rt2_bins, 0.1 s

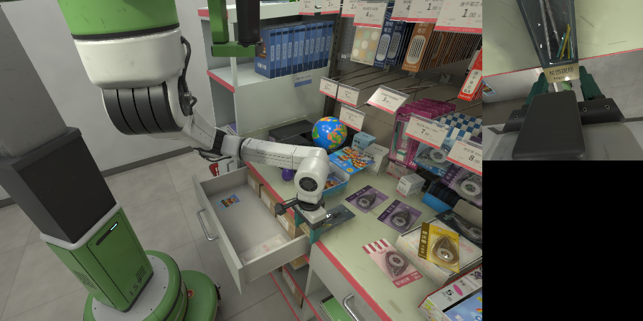R 600 200 877, 3 2 -100, 71 -71 0, 61. Camera 607 -300 1491, -31 76 -57, 94 34 -7

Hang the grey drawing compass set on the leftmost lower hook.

0 124 134 139 136 119 127 98
